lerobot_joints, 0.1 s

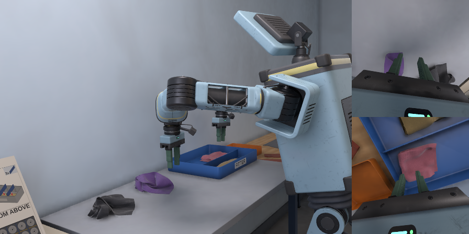R joints 94 37 -86 55 -90 84 -157, 604 -336 110, 0 10 -99, 9 99 10, 28. L joints 121 53 -120 107 -84 72 -124, 451 292 144, 1 0 -100, -9 100 0, 40. Torso joints 496. Base. Camera -447 1433 534, 60 -79 -14, -80 -60 -5
{"right_j1.pos": 94.0, "right_j2.pos": 36.6, "right_j3.pos": -85.5, "right_j4.pos": 55.2, "right_j5.pos": -89.6, "right_j6.pos": 83.5, "right_j7.pos": -156.7, "right_grip.pos": 25, "left_j1.pos": 120.6, "left_j2.pos": 52.6, "left_j3.pos": -119.6, "left_j4.pos": 107.0, "left_j5.pos": -84.2, "left_j6.pos": 72.0, "left_j7.pos": -124.0, "left_grip.pos": 36, "t1.pos": 495.6, "forward.pos": 0.0, "left.pos": 0.0, "turn_left.pos": 0.0}

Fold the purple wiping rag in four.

{"right_j1.pos": 95.5, "right_j2.pos": 37.7, "right_j3.pos": -86.5, "right_j4.pos": 61.7, "right_j5.pos": -91.4, "right_j6.pos": 85.0, "right_j7.pos": -148.7, "right_grip.pos": 29, "left_j1.pos": 120.7, "left_j2.pos": 52.6, "left_j3.pos": -119.6, "left_j4.pos": 107.0, "left_j5.pos": -84.3, "left_j6.pos": 72.0, "left_j7.pos": -124.0, "left_grip.pos": 36, "t1.pos": 495.6, "forward.pos": 0.0, "left.pos": 0.2, "turn_left.pos": 0.0}
